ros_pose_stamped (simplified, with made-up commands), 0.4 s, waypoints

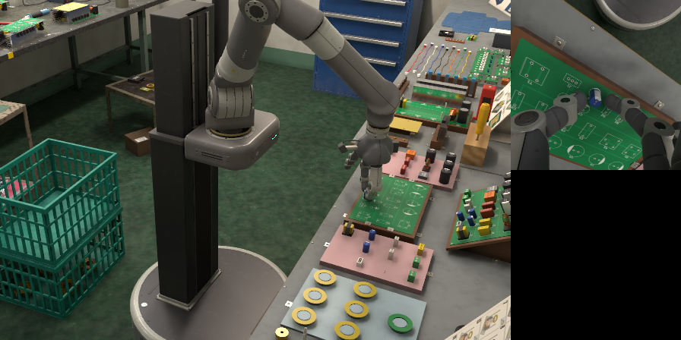R 499 -4 54, -2 3 -100, -51 86 4, 23, tips 0 -24 176, 30 118 163, 0 22 178, -30 116 164. Base. Camera 777 -1396 881, -36 79 -49, 90 43 3
pose: {position: {x: 0.4990, y: -0.0042, z: 0.0535}, orientation: {x: 0.263, y: -0.965, z: -0.017, w: 0.005}}
gripper: {position: 0.0227}
thumb: {thumb_x: 0.0000, thumb_y: -0.0242, thumb_z: 0.1763}
index: {index_x: 0.0303, index_y: 0.1182, index_z: 0.1625}
middle: {middle_x: 0.0000, middle_y: 0.0218, middle_z: 0.1784}
ring: {ring_x: -0.0303, ring_y: 0.1163, ring_z: 0.1638}
base: {forward: 0.0000, left: 0.0000, turn_left: 0.000}

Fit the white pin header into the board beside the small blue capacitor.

pose: {position: {x: 0.5074, y: -0.0413, z: 0.0819}, orientation: {x: 0.129, y: -0.992, z: -0.017, w: 0.001}}
gripper: {position: 0.0230}
thumb: {thumb_x: 0.0000, thumb_y: -0.0246, thumb_z: 0.1762}
index: {index_x: 0.0303, index_y: 0.1244, index_z: 0.1575}
middle: {middle_x: 0.0000, middle_y: 0.0217, middle_z: 0.1784}
ring: {ring_x: -0.0303, ring_y: 0.1241, ring_z: 0.1575}
